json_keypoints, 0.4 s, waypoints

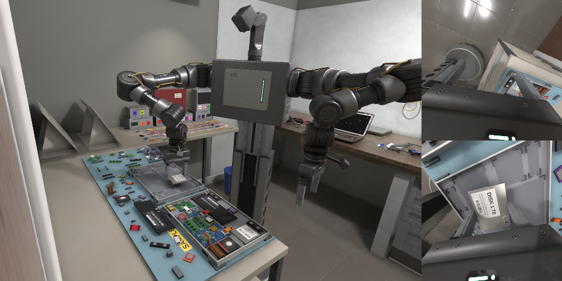R 365 -211 66, 0 0 -100, 84 -55 1, 69. L 398 338 160, 0 0 -100, 97 -26 0, 110. Base. Camera 1182 363 570, -85 -42 -32, -46 89 5
{"right": {"points": [364.2, -210.5, 186.4, 327.3, -186.7, 66.1, 401.9, -235.3, 66.6]}, "left": {"points": [397.5, 338.3, 279.6, 460.6, 321.3, 159.8, 335.0, 354.9, 159.4]}, "base": [0.0, 0.0, 0.000]}

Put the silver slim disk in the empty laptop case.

{"right": {"points": [357.0, -174.0, 171.5, 320.7, -156.0, 51.5, 394.0, -190.4, 51.5]}, "left": {"points": [397.2, 338.2, 279.7, 460.4, 321.1, 160.0, 334.8, 354.7, 159.5]}}
